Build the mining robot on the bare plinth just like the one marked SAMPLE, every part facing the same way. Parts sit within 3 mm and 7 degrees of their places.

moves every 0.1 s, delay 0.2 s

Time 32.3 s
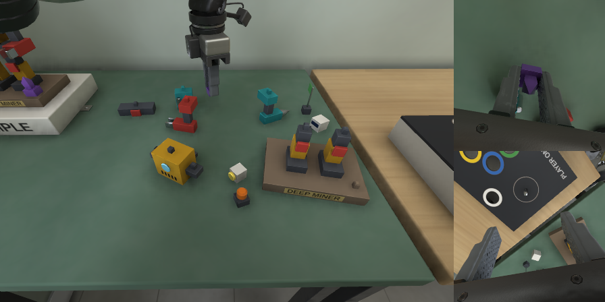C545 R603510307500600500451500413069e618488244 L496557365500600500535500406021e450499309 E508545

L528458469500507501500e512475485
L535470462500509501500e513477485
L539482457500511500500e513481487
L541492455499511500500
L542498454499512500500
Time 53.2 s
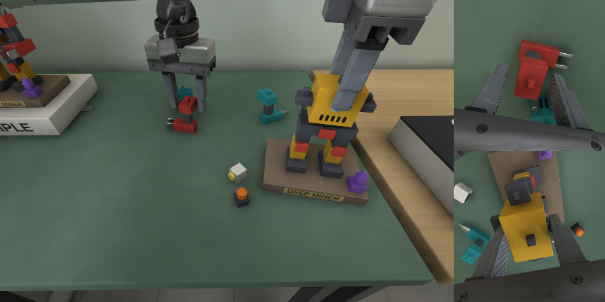C545 R540535314500600501480501402044e596480268 L484561347500600500403500523025e424505307 E508545

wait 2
R500503500
R500498500
R500494500
R500492500
R500494500 L500500500
hold
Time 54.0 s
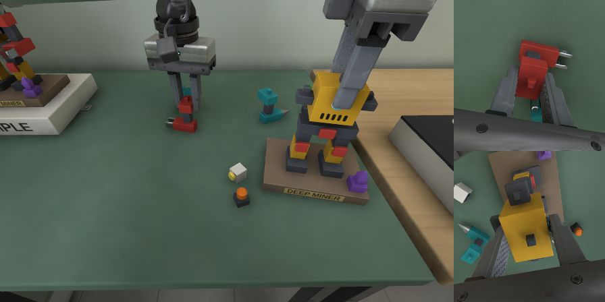C545 R540534313499600500481500402044e596480267 L484561347500600500403500523025e424504307 E508545

hold
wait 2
R500501500
R500503500
R500504500
R500504500
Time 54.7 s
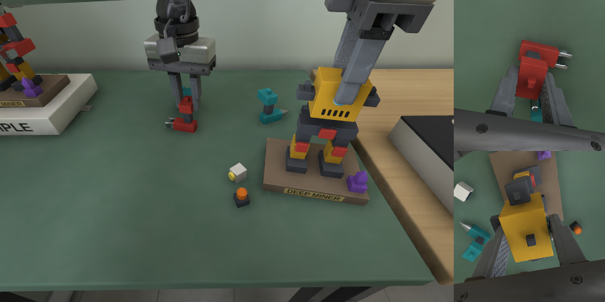C545 R540534313500600500481500402044e596480268 L484561347500600500403500523025e424505307 E508545

R500504500
R501505500
R500505500
R500507500
R500509500
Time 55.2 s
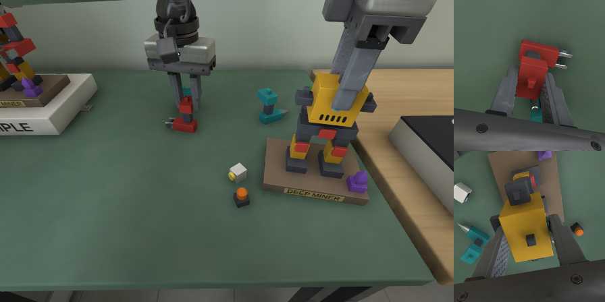C545 R540535314499600500480500402044e597481268 L484561347500600500403500523025e424505307 E508545

hold
hold
R501504500
R501500500
R501497500
R501496500
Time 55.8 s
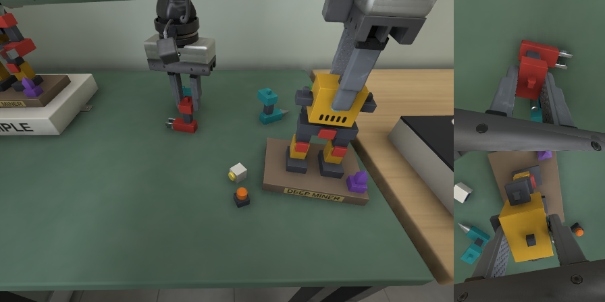C545 R540535313499600500480500402044e597481268 L484561347500600500403500523025e424505307 E508545

R502496500
R502498500
R501501500
R500504500
R500506500
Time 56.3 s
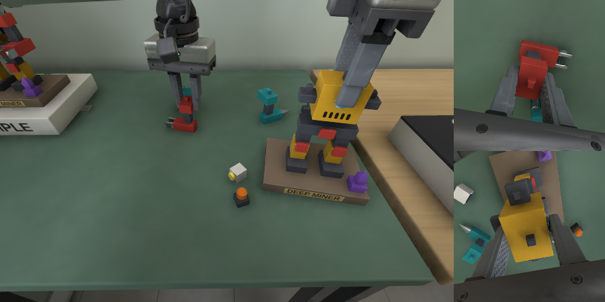C545 R541534313499600500481500402044e597481268 L484561347500600500403500523025e424505307 E508545

R500505499e499499499
R500505499
R500504500
hold
R500501500
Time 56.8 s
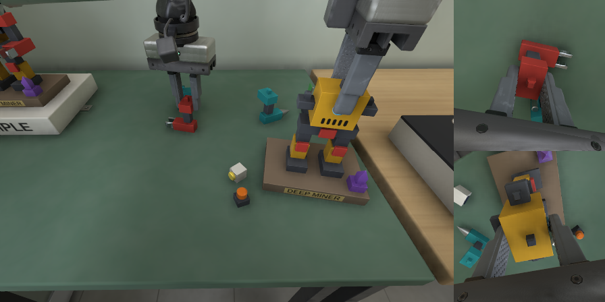C545 R541537313500600500481500402044e597481268 L484561347500600500403500523025e424504307 E508545

hold
hold
R500500500500500500510
hold
hold
hold
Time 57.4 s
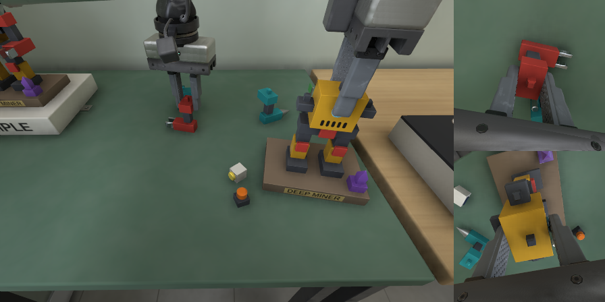C545 R541538313500600500481500402054e597481268 L484561347500600500403500523025e424504307 E508545

L500498500
L500486500
R500498500 L501472499e504484495
R500487500 L504457498501498500500e507479494
R500477500 L506452497500496500500
R500482500 L505467498500497500500e507494499
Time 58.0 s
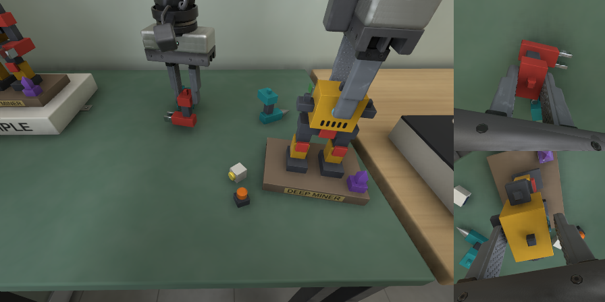C545 R541537313500600500480500402054e597480267 L485553346500600500403500523025e426499305 E508545

L502489499e502508504
R500500500 Le499517507
Le498518507
R502495499500500500482 L502494498500498500500e502512506
R508478499 L509475492500493500500e509492500
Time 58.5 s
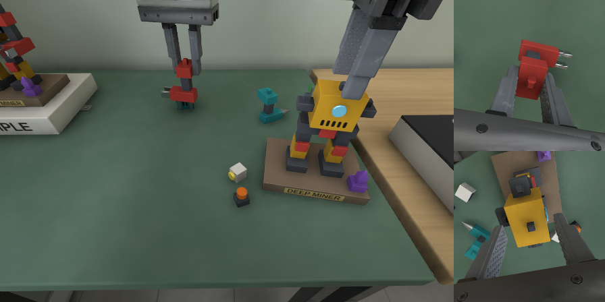C545 R541531313500600500481500402054e596479267 L486542346500600500402500520025e427502307 E508545

R518464498 L517459484500488500500e517476495
R534464496 L525456478500483500500
R547472495 L529463474500480500500
R556480495e526507478 L533471472500478500500
R558485493e525509477 L535476471500476500500
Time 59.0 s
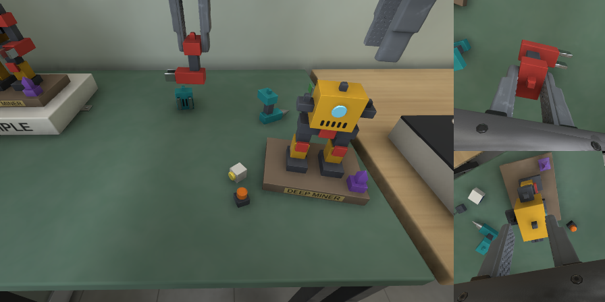C545 R551518312499600500481500402036e602479260 L494526339500600500400500499025e436493305 E508545

R559489493e525512479 L537481471500474500500
R560493494e523514481 L538485471500474500500
R560495494e521514482 L539489472500473500500
R560496493e518514484 L539493473499473499500
R559497494e514511484 L540495476500472499500
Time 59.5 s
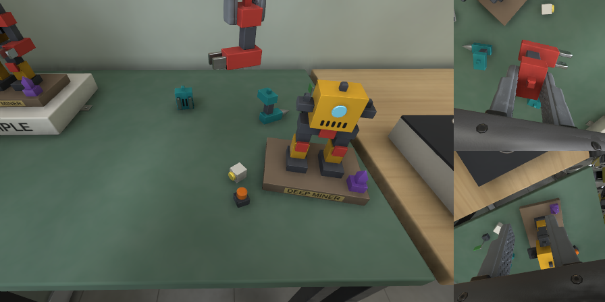C545 R583511309499600500481500402036e615485249 L513515323499600500410500456025e451484300 E508545

R557498494e509504484 L541496479500472500500
R553499494e505500485 L541498480500472500500
R546500495e502498488 L541501481500473499500
R534500496e501499493 L541505484500473499500
R522500498e500499497 L540511489500474500500
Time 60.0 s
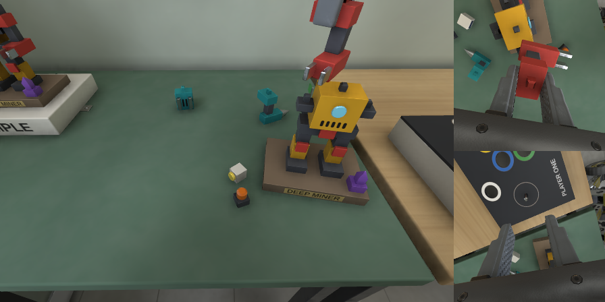C545 R612510305499600500481500402036e619488241 L535513311500600500443500418025e470480293 E508545

R511500499 L535521498500478500500
L527528505500483500500
L516530510500490499500
L507528510
L502523508
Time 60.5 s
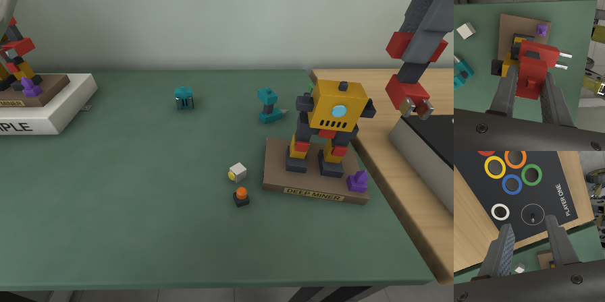C545 R621510304499600500481500402036e619488240 L553523309499600500480499402025e486486289 E508545

L500517504
L500508501
hold
L500500500
hold
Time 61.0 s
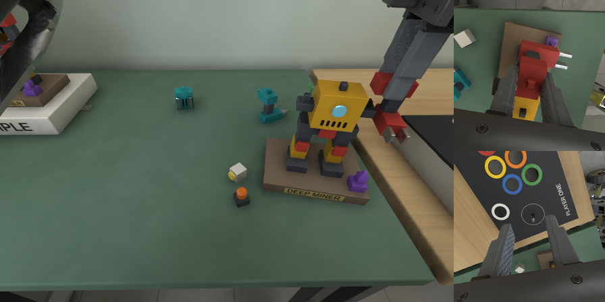C545 R621510304500600500481500402036e619488240 L554532311500600500481500402025e485488292 E508545

L499500500
L497501501
L496502501
L497503501
L499504500
L500505500
L500505500
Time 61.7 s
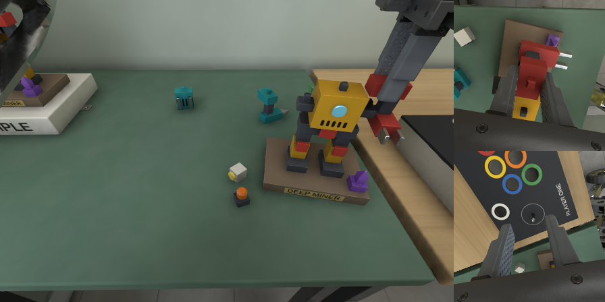C545 R621510304500600500481500402036e619488240 L553533312500600500480500402025e483488293 E508545

L500505500
L500504500
L500504500
L500505500
L500506500
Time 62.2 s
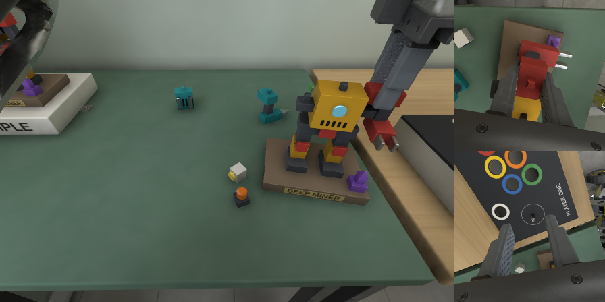C545 R621510304500600500481500402036e619488240 L553536312500600500480500402025e483489294 E508545

L500505500
hold
hold
L500500500500500500510
hold
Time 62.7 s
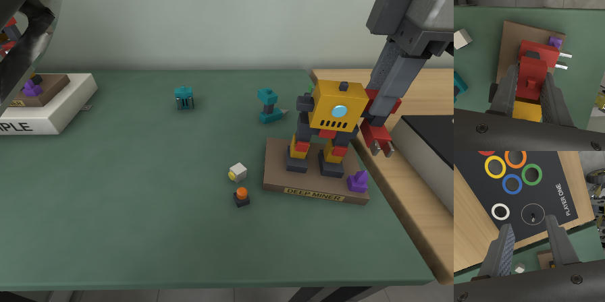C545 R621510304500600500481500402036e619488240 L553538312500600500481500402025e483490295 E508545

hold
hold
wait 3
L500491500
L500477500500500500529
R500500500 L496469503500502500500
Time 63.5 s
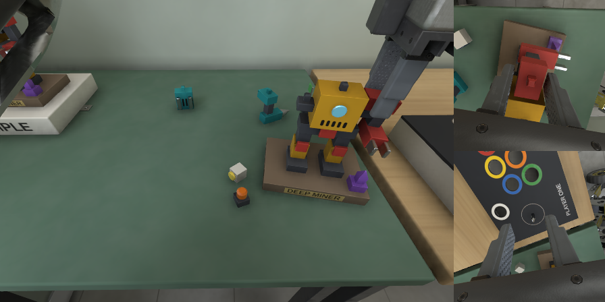C545 R621510304500600500481500402036e619488240 L553538312500600500481500402035e483489294 E508545

L489469507500505500500
L476476517500511500500e484490502
L464484526500517500500
L456493531500521500500
L453499532500522500500
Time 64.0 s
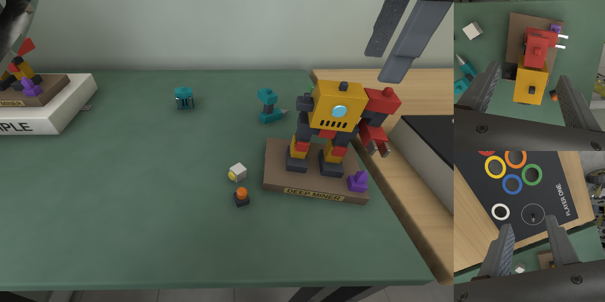C545 R621510304499600500481500402036e619488240 L546524317500600500469500405064e477485294 E508545

L453502533500522500500
L454503533500522501500
L454504532500522501500
L454506532500522501500
L454508533500522500500
